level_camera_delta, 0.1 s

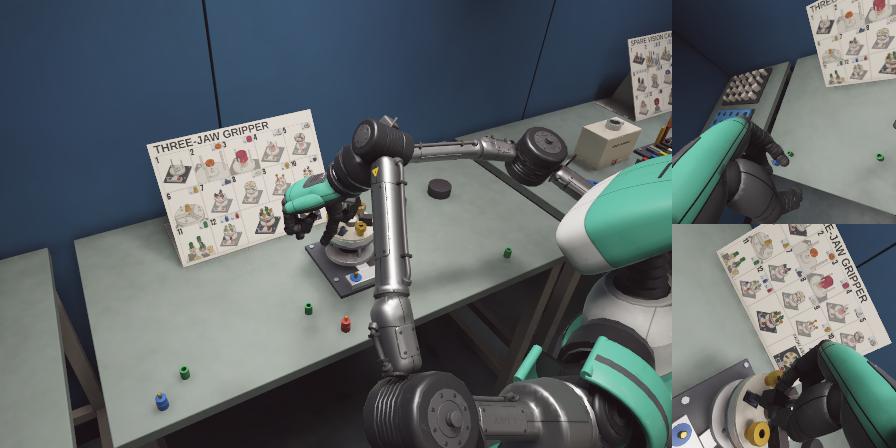R 36 664 887, 13 97 19, -81 0 58, 5, tips 16 33 124, 18 60 126, 6 45 62, -10 43 56, -22 41 50. L -27 508 613, 0 100 0, 94 0 -34, 15, tips 15 -26 124, 15 -68 126, 6 -43 74, -10 -40 66, -22 -39 60. Base. Camera 840, 1 62 78, 100 -2 0

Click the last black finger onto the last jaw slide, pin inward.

R494518504500493501495t503519493i501480492m500500500r500499500l501500500 L500500500500500500501t500500500i500500500m500500499r500500500l501500499
